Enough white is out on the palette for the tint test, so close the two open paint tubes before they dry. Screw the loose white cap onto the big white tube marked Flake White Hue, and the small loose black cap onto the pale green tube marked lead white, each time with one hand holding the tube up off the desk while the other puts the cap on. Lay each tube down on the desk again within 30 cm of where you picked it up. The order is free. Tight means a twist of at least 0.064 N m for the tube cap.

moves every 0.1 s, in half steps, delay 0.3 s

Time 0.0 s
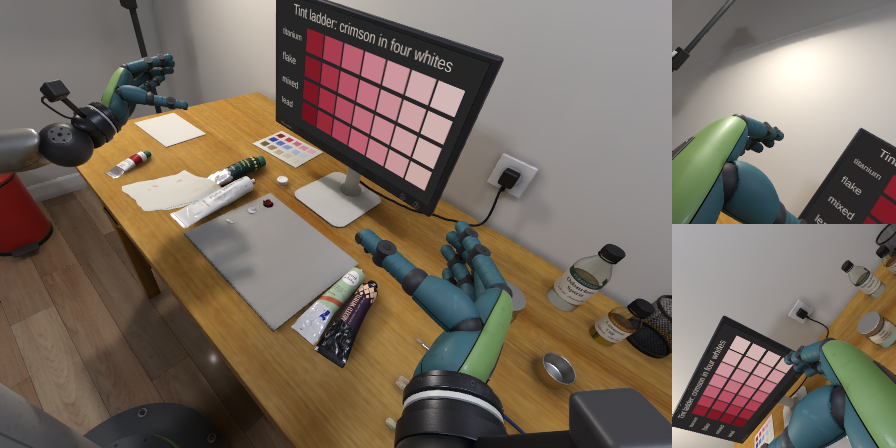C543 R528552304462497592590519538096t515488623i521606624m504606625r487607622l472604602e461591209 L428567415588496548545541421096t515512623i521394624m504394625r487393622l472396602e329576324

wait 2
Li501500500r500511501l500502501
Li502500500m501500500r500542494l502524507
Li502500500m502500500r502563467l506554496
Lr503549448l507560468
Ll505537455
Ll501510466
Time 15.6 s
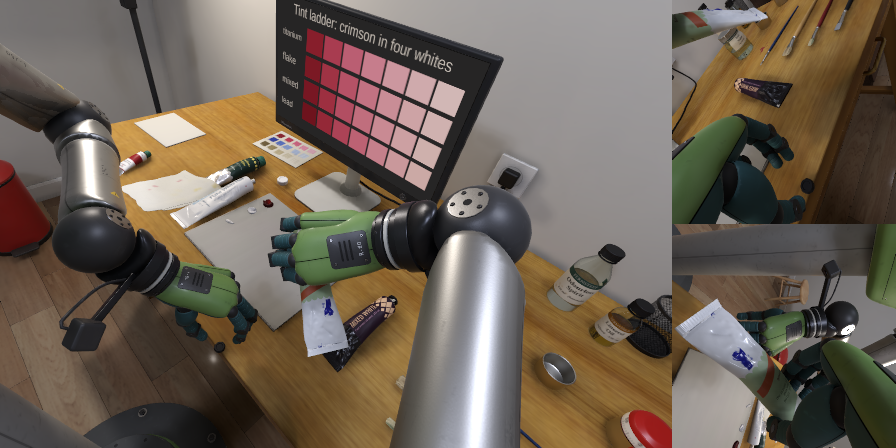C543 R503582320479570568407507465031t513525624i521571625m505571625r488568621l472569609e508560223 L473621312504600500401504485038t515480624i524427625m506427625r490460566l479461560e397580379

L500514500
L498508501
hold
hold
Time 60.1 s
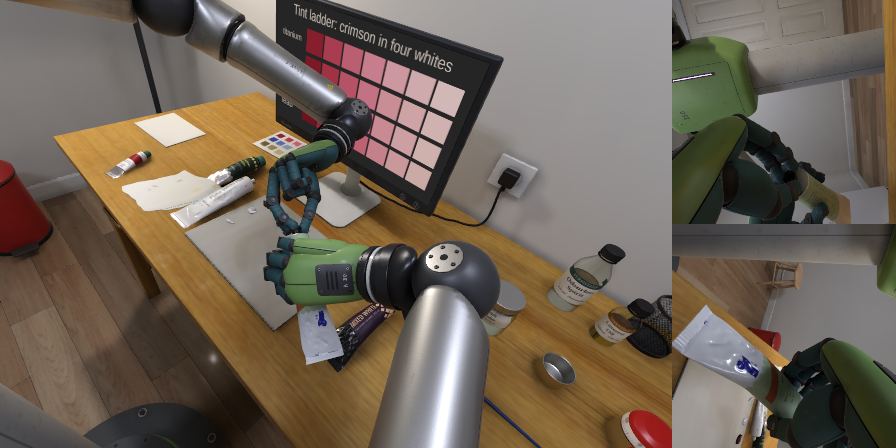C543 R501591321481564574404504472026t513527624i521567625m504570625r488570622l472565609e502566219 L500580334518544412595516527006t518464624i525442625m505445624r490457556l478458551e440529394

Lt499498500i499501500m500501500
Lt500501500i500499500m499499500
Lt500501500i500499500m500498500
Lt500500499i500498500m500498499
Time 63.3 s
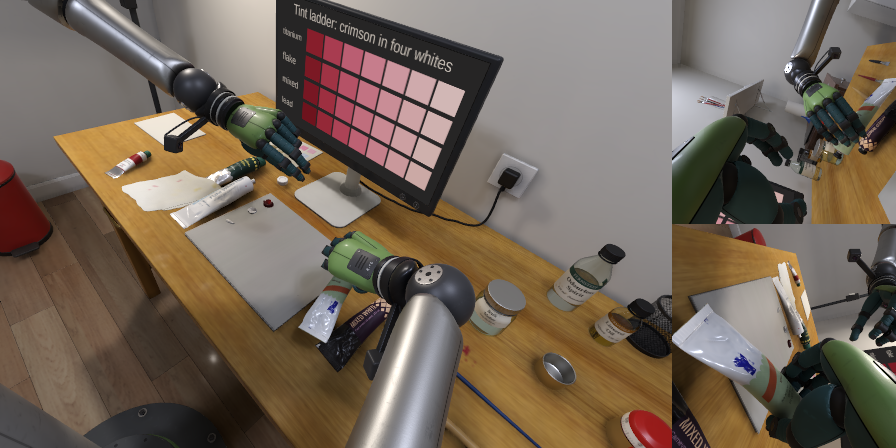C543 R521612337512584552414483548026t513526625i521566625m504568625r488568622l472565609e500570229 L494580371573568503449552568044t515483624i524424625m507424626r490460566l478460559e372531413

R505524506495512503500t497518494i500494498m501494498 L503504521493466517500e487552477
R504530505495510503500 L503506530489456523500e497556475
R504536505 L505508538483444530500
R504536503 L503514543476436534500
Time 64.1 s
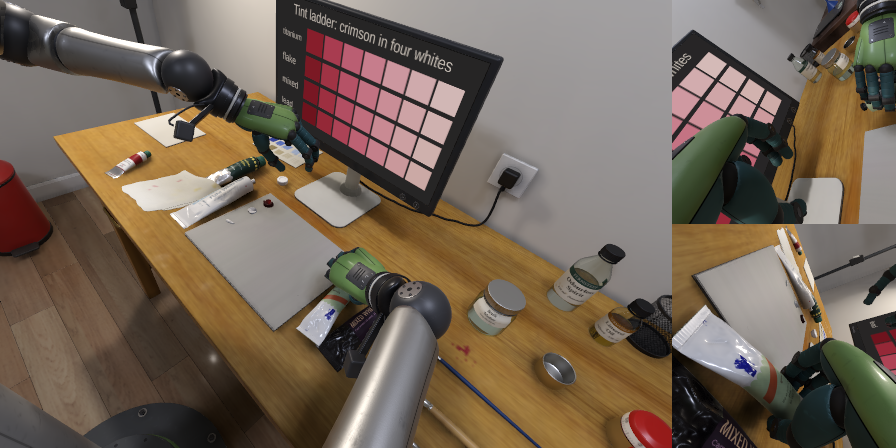C543 R523625339515588546422483560026t512526624i521566624m505568625r488568622l472565609e496573234 L492586385532593520405532504044t515483624i524424625m507424626r490460566l478460559e372556402

R500506500 L498516538476460520500
L499512525487476511500
R500502500
L501500502501498502500
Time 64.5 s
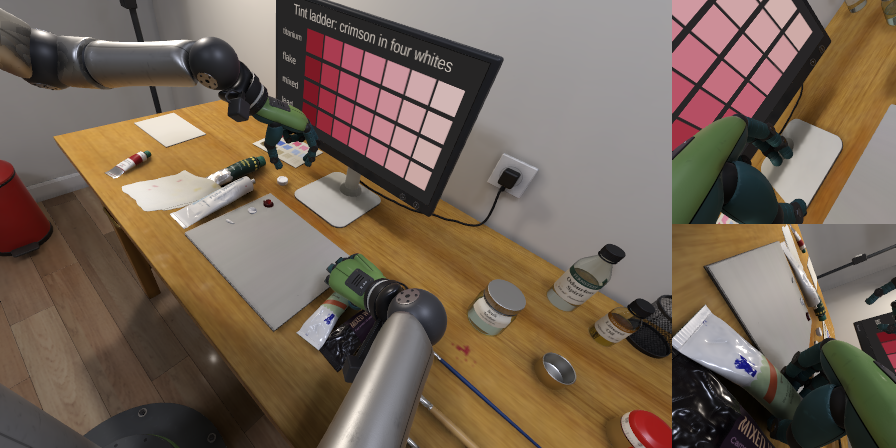C543 R523628339515588546422483560026t512526624i521566624m505568625r488568622l472565609e496574235 L491590393509599507407511464044t515483624i524424625m507424626r490460566l478460559e380561400

hold
hold
R498498501501506502500t500518495
R498496501501510502500
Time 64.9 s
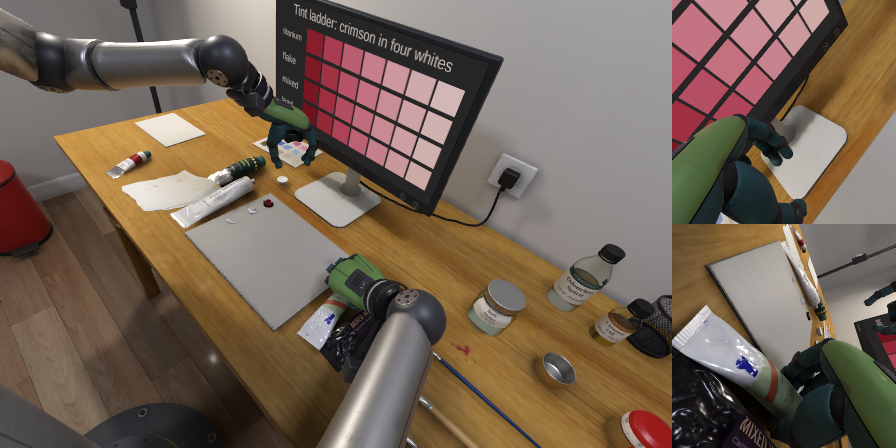C543 R523628339516588546422483560025t512527624i521566624m505568625r488569622l472565609e496574235 L490591395505600504410506457044t515483624i524424625m507424626r490460566l478460559e383561399

R496498502500512500500
R496500502500512500500
R498500501
R500500500500502500500
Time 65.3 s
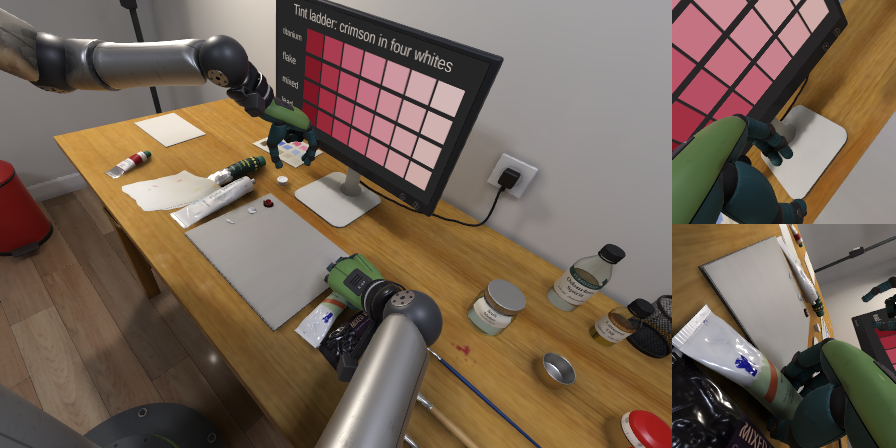C543 R523628340517588545425482563025t512527624i521566624m505568625r488569622l472565609e495575234 L491591395505600504410506457044t515483624i524424625m507424626r490460566l478460559e383561399

hold
hold
R500502500t500509498i500497499m500497499r500497499
Rt501500500i500500501m500499500r500499500
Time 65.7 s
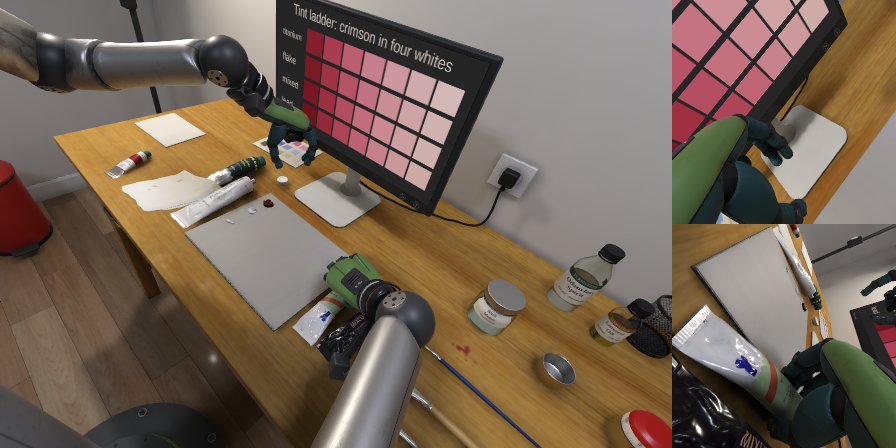C543 R523628340520587544428482567026t512527624i521566624m505569625r488569622l472565609e494575232 L491591395505600504410506457044t515483624i524424625m507424626r490460566l478460559e383561399

Rt500499500i500501500m500501500r500501500l500501500
Rt500498500i500501500m500501500r500502500l500502500
Rt500498500i500502499m500502499r500502500l500503500
Rt500496500i500502500m500502500r500502500l500504500
Rt501491500i500507500m500506500r500506500l500510500
Rt503490500i499508500m499506500l500510500
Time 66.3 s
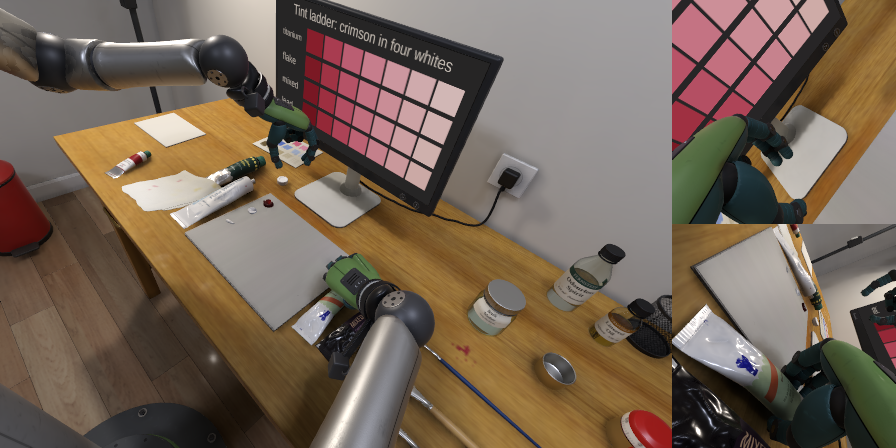C543 R523628340520587544428483567029t512526624i521568625m505571625r488571622l472566609e494575232 L490591395505600504410506457044t515483624i524424625m507424626r490460566l478460559e383561399

Rt504491501i499507500m499503500r500503499
Rt505492501i500501500m500499500r500500499
R499500498t505493501i500498500m500498500r500499500 L498506510498500501500
R500494496t506494501 L495516527496496502500
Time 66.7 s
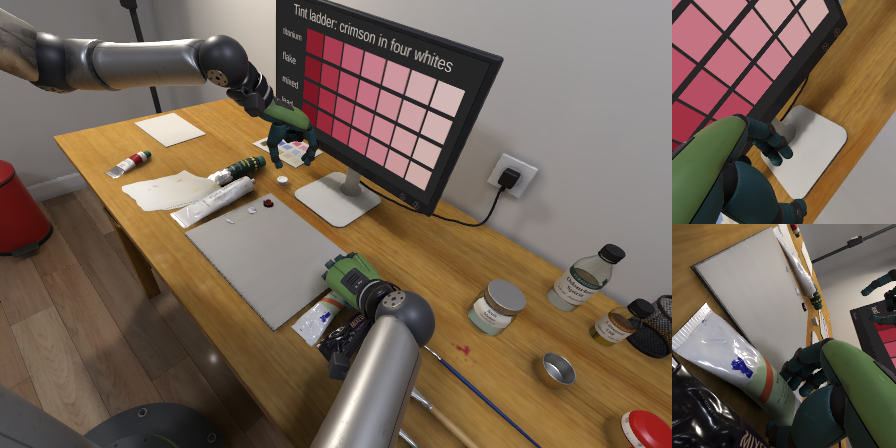C543 R523628340520587544428483567043t512520623i521577625m504577625r488577622l472577609e494575232 L490591395505600504410506457044t515483624i524424625m507424626r490460566l478460559e383561399

R498484496 L487530548496494502500
R498472496 L483544566
R496456495t499502500e516486481 L479552577
R494442492t497504500 L477556577
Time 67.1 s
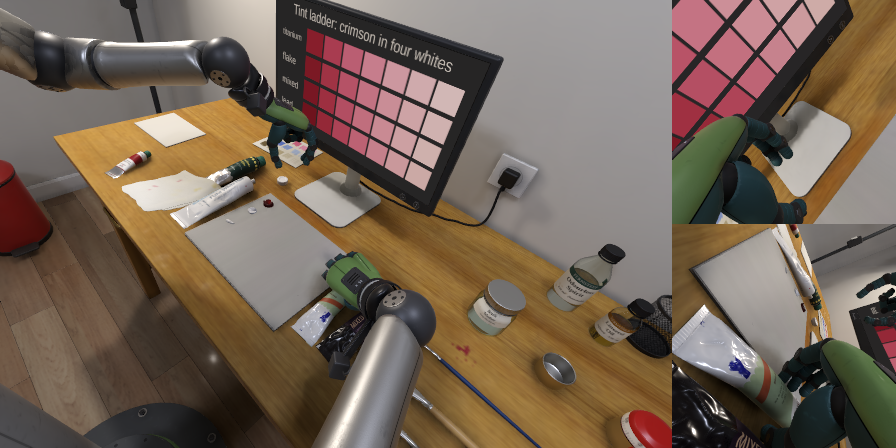C543 R523626339520588544428483567047t518514625i521576625m504575625r488576622l472578609e495575231 L489594400504600502411505455044t515483624i524424625m507424626r490460566l478460559e381561400

R488430488t497505500 L475558572
R479420484 L471564569
R476424483 L474556561
R480442485 L479544545501500502500
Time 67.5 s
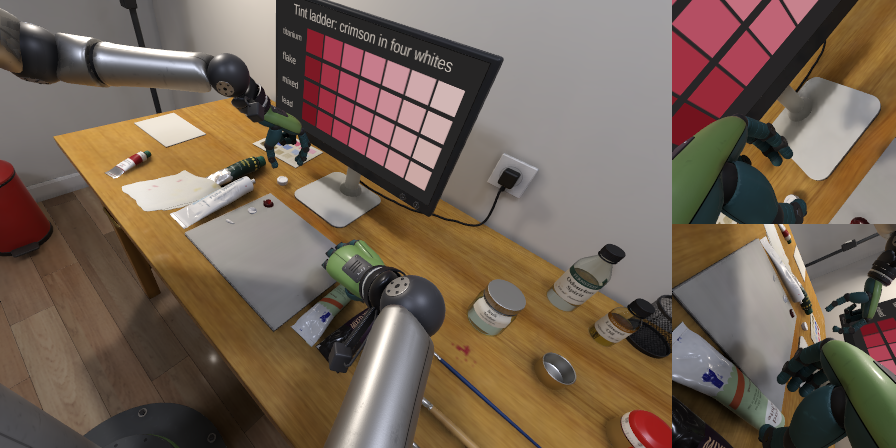C543 R521614337520588544428483567044t516517625i521576625m504575625r488576622l472578609e498572226 L485606417504600502411504454044t515483624i524424625m507424626r490460566l478460559e375559401

R488466493 L486528527
R496486497 L494512512
hold
R500500500
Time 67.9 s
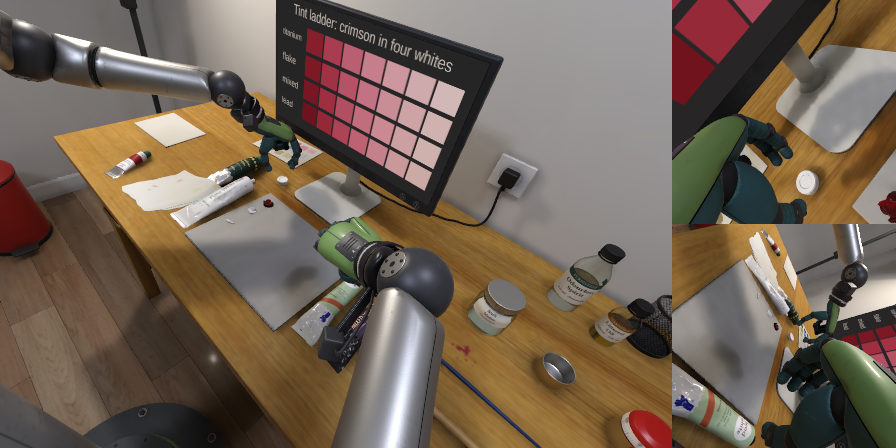C543 R517602334520588544428483567042t515518625i521576625m504575625r488576622l472578609e500570221 L480616427504600502411504455044t515483624i524424625m507424626r490460566l478460559e373558401

hold
hold
L505512497
L509524496
L509534496
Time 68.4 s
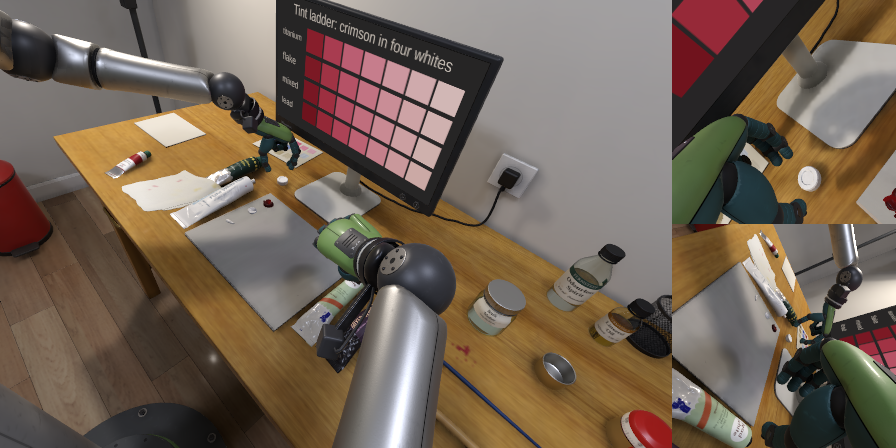C543 R517601334520588544428483567042t515518625i521576625m504575625r488576622l472578609e500569220 L480616428503600502411504454044t515483624i524424625m507424626r490460566l478460559e373558401

L504534498
L501532497
L502526499
L500520500
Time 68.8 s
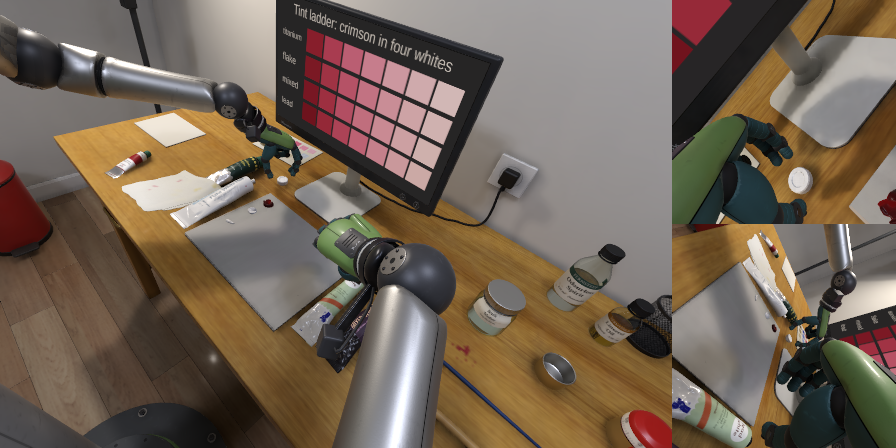C543 R517601334520588544428483567042t515518625i521576625m504575625r488576622l472578609e500569220 L481622427503600502411504454044t515483624i524424625m507424626r490460566l478460559e375561399

L500514500
hold
hold
L496506497t500499501
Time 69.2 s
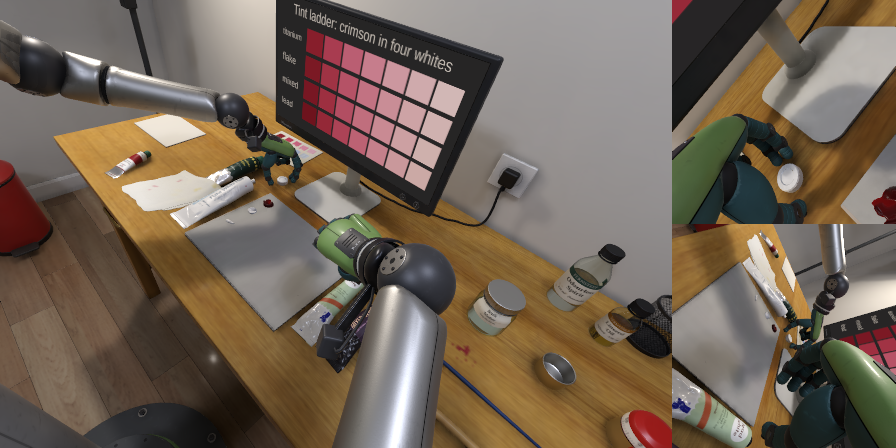C543 R516601334520588544428482567042t515518625i521576625m504575625r488576622l472578609e500569220 L482626427504600502411504454045t515484624i524424625m507424626r490460566l478460559e376563397

L498502496
L499502498
Lt501500500
hold
hold
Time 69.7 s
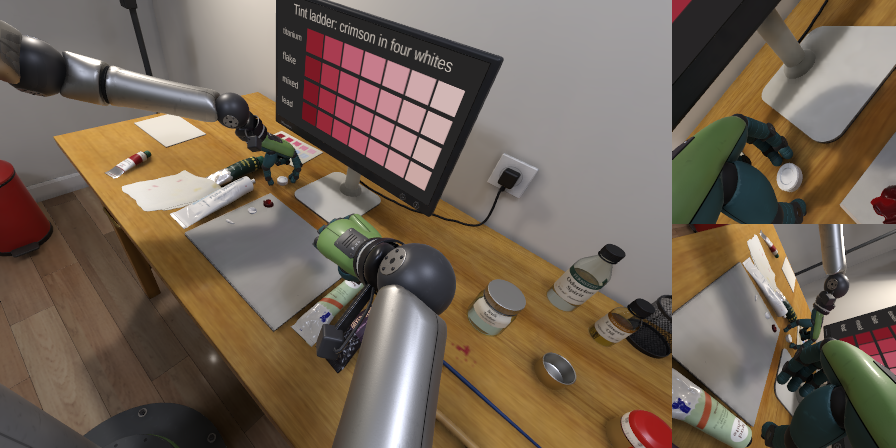C543 R517601334519588544428482567042t515518625i521576625m504575625r488576622l472578609e500569220 L482626427503600502411504454043t514482625i524424625m507424626r490460566l478460559e376563398

Lt501494500i500505500m500506500
Lt501495500
Lt501494500i500505500m500506500
Lt500494500i500505500m500506500
Li500505500m500506500
Lt500494500i500505500m500506500
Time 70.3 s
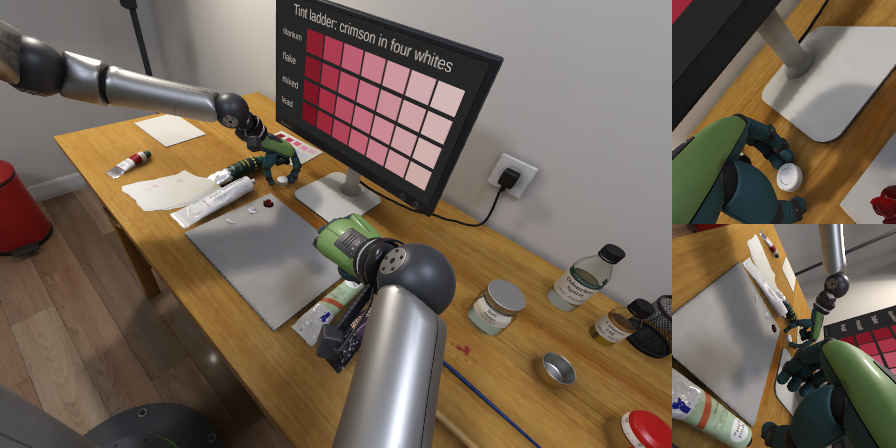C543 R516601334519588544428482567042t515518625i521576625m504575625r488576622l472578609e500569220 L482626427503600502411504454036t515480625i524428625m507429626r490460566l478460559e376563398

Lt500493499i500505500m500506499
Lt500493499i500505500m500506499
Lt500498500i500505500m500501500
Lt501495499i500501499m500502499
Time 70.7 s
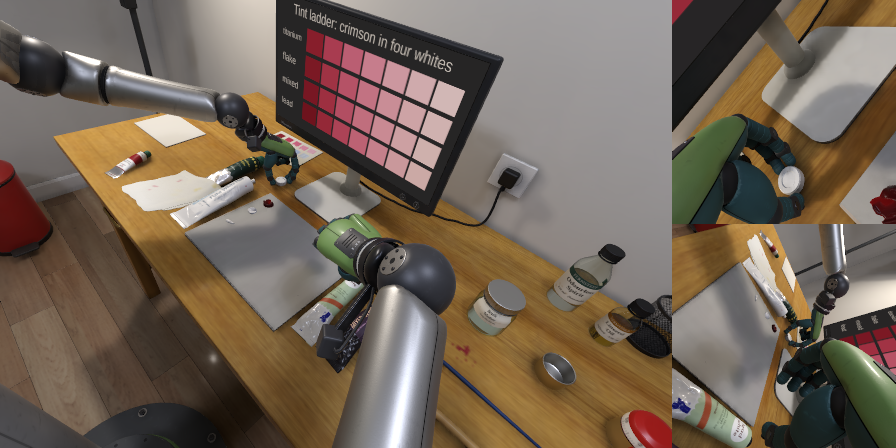C543 R517601334520588544428482567042t515518625i521576625m504575625r488576622l472578609e500569220 L482626427503600502411504454024t515476625i524435625m507437626r490460566l478460559e376563398

Lt501489498i499503499m499504498r500500498l501500499
Lt502484496i499505498m499507497r500500497l501500497
Lt502483496i499506498r500500497
Lt501484496i499508498m500508497r500500497l500500498
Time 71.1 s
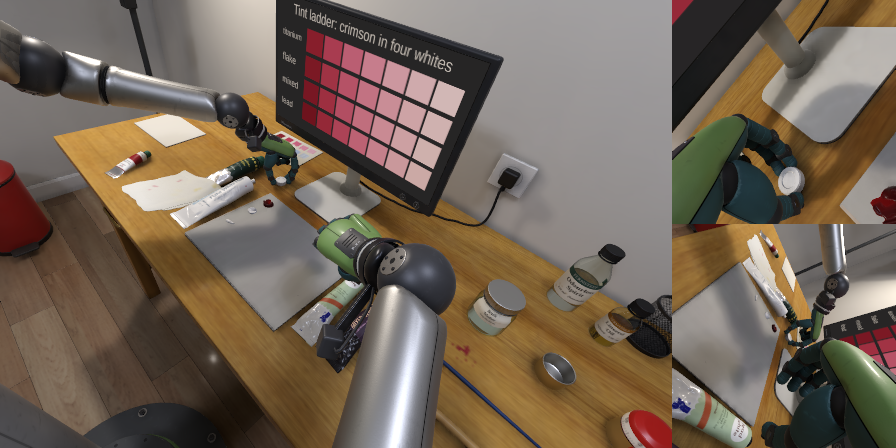C543 R517601334519588544428483567042t515518625i521576625m504575625r488576622l472578609e500569220 L482626427503600502411504454022t515475625i524437625m506438625r490460566l479460559e376563397

Lr500500497l500500498
Lr500500497l500499498
Lr500500497l501499498
L499500498
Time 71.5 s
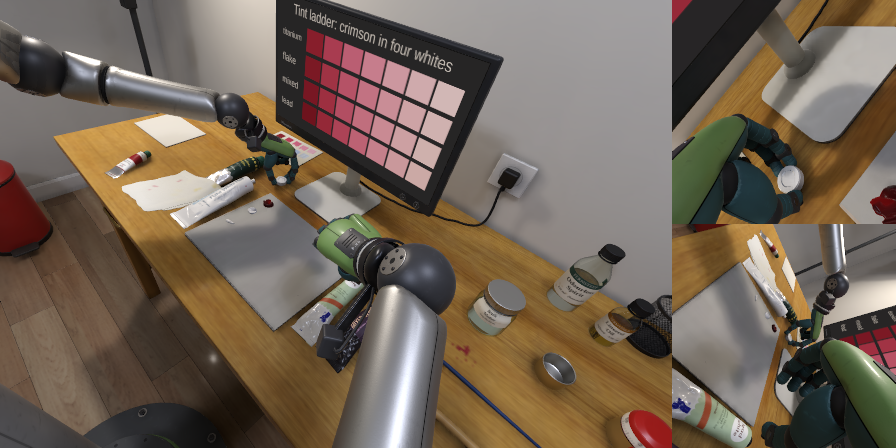C543 R517601334519588544428482567042t515518625i521576625m504575625r488576622l472578609e500569220 L482626427503600502411504454020t515473624i524437625m506439625r490460562l479460556e376563397

L499494498r500499497l500499498e496490506
L499482498
L501468493
L500456478500502500500r500499499l500499498
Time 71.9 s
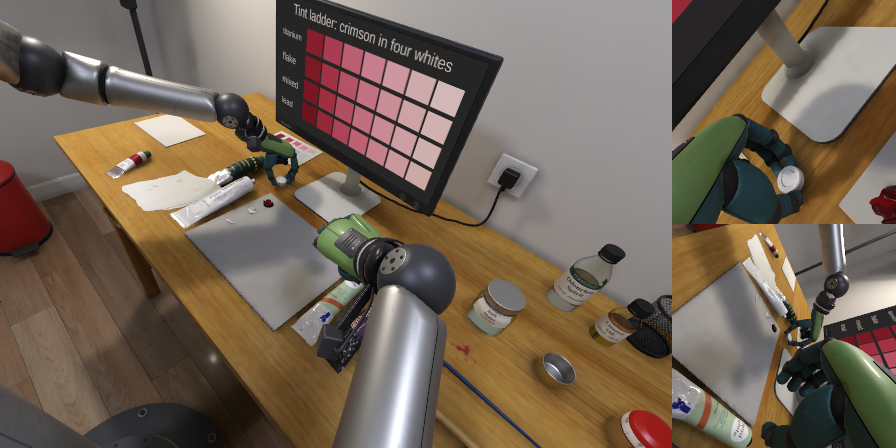C543 R517601334519588544428483567042t515518625i521576625m504575625r488576622l472578609e500569220 L482626426503600502411504454020t515473624i524437626m506439625r490460559l479459553e376562398

L501446460500504500500
L501444437499510498500
L500450416500520500500r499499499
L499462401498526501500
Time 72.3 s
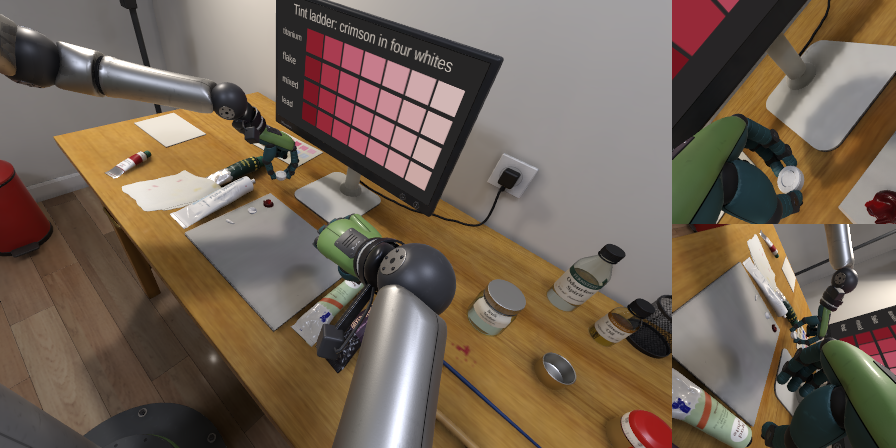C543 R517601334519588544428482567042t515518625i521576625m504575625r488576622l472578609e500569220 L482618423504600502411504455020t515473624i524437626m506439625r490459557l478458551e374560399

L499474396498528501500
L500488394498528501500
L500496394500528500500
L500508394500528500500
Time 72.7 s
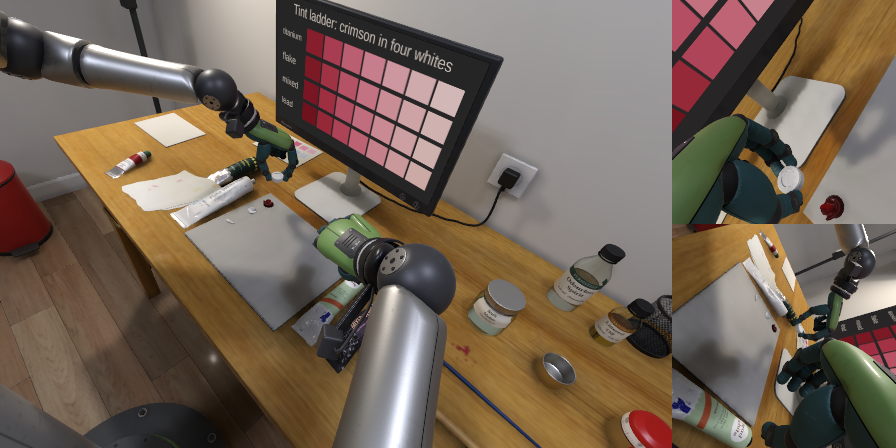C543 R517601334519588544428482567042t515518625i521576625m504575625r488576622l472578609e500569220 L482609404504600502405504469020t515473624i524437626m506439625r490458556l478458551e371558401

L500518394497530499500
L500530398497528499500
L499540410498522501500
L499546428500516500500
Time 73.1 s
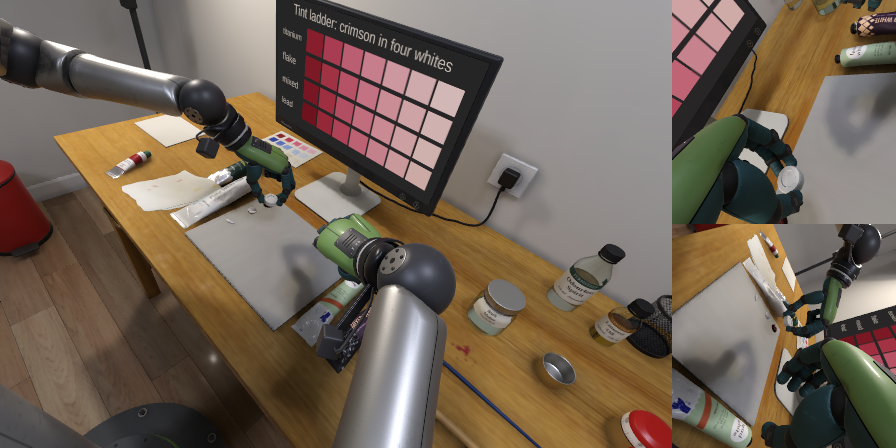C543 R517601334519588544428483567042t515518625i521576625m504575625r488576622l472578609e500569220 L482610378504600501400504493020t515473624i524437626m506439625r490458556l478458551e372562398

L499548452
L500542471
L499534485
L499526494
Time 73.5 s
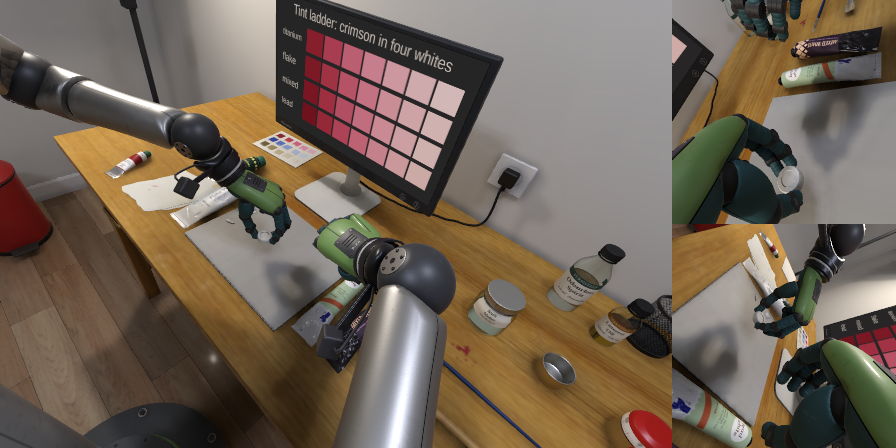C543 R517601334520588544428483567042t515518625i521576625m504575625r488576622l472578609e500569220 L482619362504600501400504505020t515473624i524437626m506439625r490458556l478458551e374569392

L499520498
L500512500
hold
L500504500
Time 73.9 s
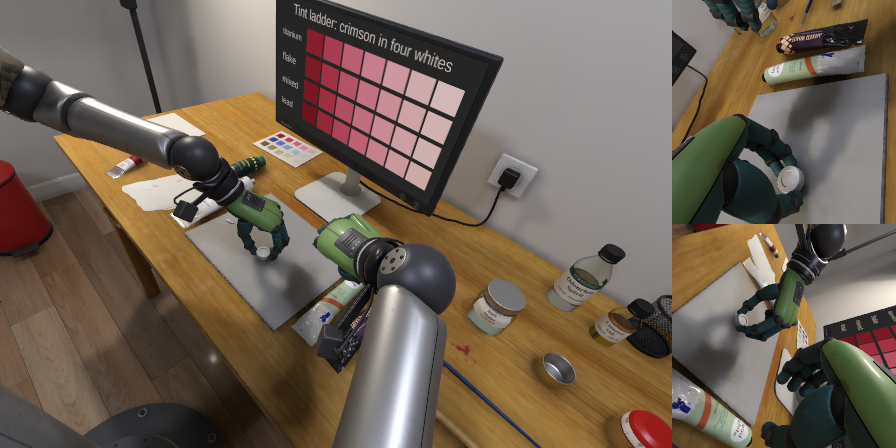C543 R517601334520588544428483567042t515518625i521576625m504575625r488576622l472578609e500569220 L482625360504600500400504505020t515473624i524437626m506439625r490458556l478458551e374572389

hold
hold
hold
L500502500t502488497i499506498m500505498r500499500
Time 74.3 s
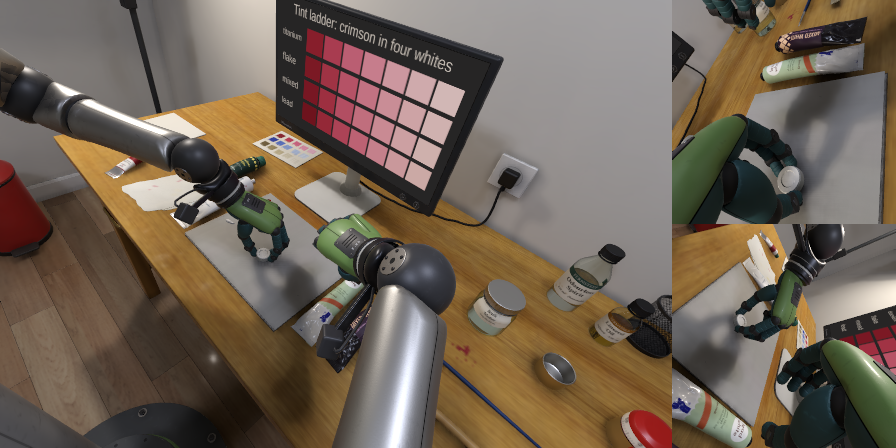C543 R516601334520588544428483567042t515518625i521576625m504575625r488576622l472578609e500569220 L482625360504600500400504505020t514473624i524437626m506439625r490458556l478458551e374572389

Lt501496499i500502499m500502499
Lt500501500i500499500m500499500r500501500
Lt500501500i500499500m500499500r500501500
Lt500502500i500498500m500499500
Lt500503500i500498500m500498500
Lt500506500i500493500m500493500r500500501l500501501
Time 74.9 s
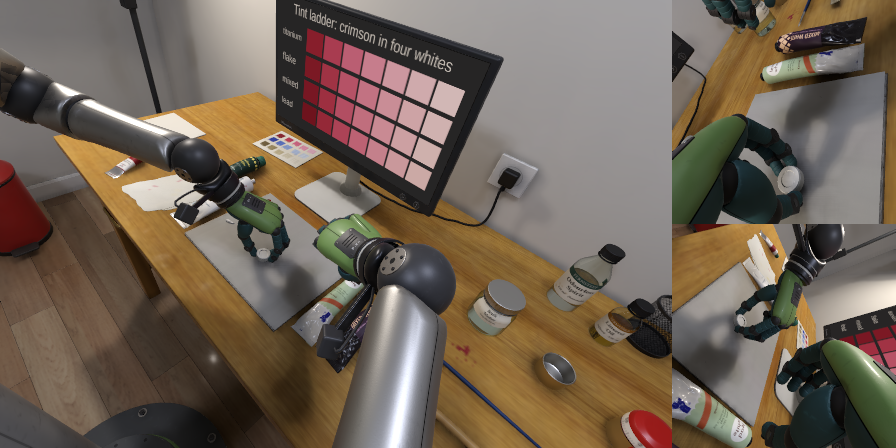C543 R517601334519588544428483567042t515518625i521576625m504575625r488576622l472578609e500569220 L482625360504600500400504505023t514474624i524436626m506437626r490458556l478458550e375572389

Lt501510500i499491500m500489500r500502503l501503503
Lt501511500r500501506l500501504
Lt501509500m500496500r500501504l501502504
Lt501507500r500500503l500501505
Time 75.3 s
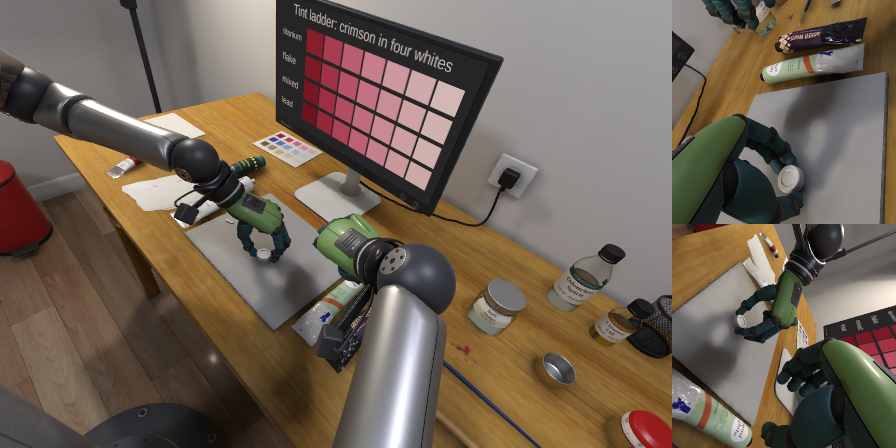C543 R517601334519588544428482567042t515518625i521576625m504575625r488576622l472578609e500569220 L482625360504600500400504505030t514477624i524431626m506432626r490459557l478458551e374572389

Lr500500502
Lt500503501r500500502
L500494500r500500502l501500502
L500484500t500501501r500500502
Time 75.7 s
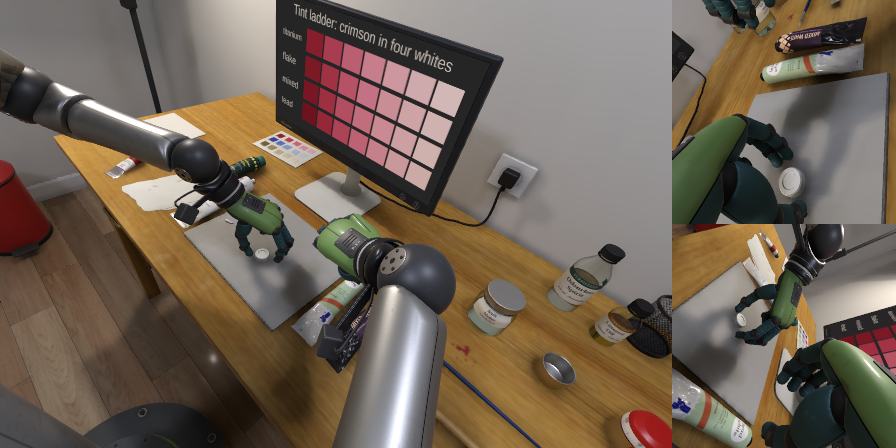C543 R517601334519588544428482567042t515518625i521576625m504575625r488576622l472578609e500569220 L482625360504600500400504505044t515485624i523425626m506426626r490460562l479461556e374572389

L501466502t500497500r500500502
L501454502t500494500
L501452502r500500501
L500458500
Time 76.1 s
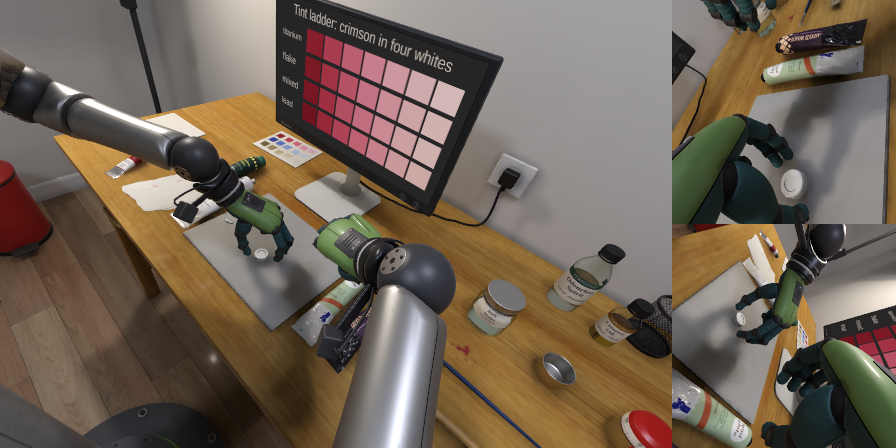C543 R517601334519588544428483567042t515518625i521576625m504575625r488576622l472578609e500569220 L482623360504600500400504505046t515487625i523425626m506426626r490460565l479461559e375571390

L500474500
hold
hold
hold
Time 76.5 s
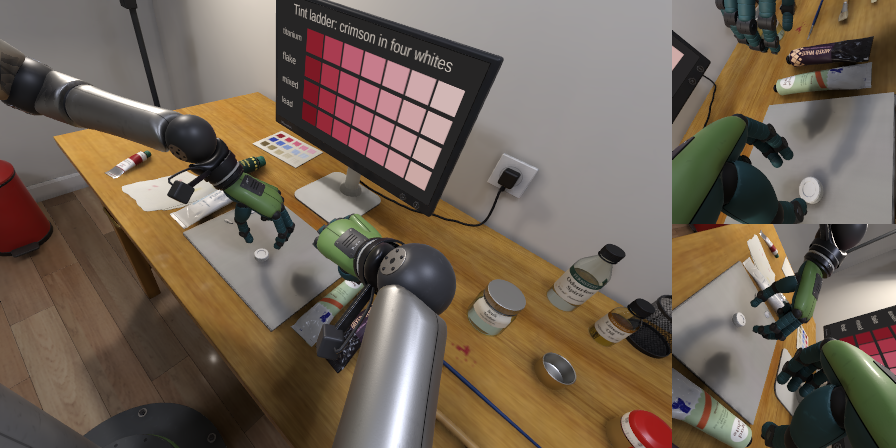C543 R517601334519588544428482567042t515518625i521576625m504575625r488576622l472578609e500569220 L482613360505600500400505505041t515482625i523425626m506426626r490460566l479461560e375569392

Rt500499500i500501501
Rt500493501i501509502m500505501r500494498l501498500
Rt500482501i502516502m501515502r500480487l503484497
Rt500475499i502524499m502524501r502465465l506465481
Rt500478497i502521497m502524499r502474456l506466463
Rm501516498r502488462l506481460
